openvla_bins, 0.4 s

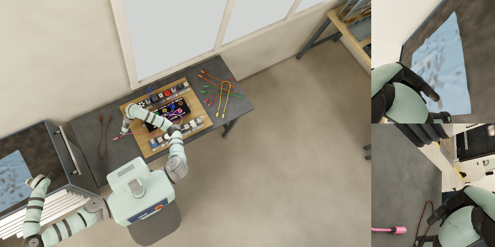R -414 46 1821, -47 20 86, -24 91 -34, 11, tips 13 23 105, 12 56 105, 6 37 62. L -841 351 1546, -17 54 82, 93 37 -5, 10, tips 13 -24 104, 13 -56 105, 5 -36 62. Base. Camera 2694, 7 -33 -94

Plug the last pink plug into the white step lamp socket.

103 144 139 134 70 71 35 128 128 128 128 128 128 128 128 128 128 128 128 128 128 128 31 128 128 128 128 128 128 128 128 128 128 128 128
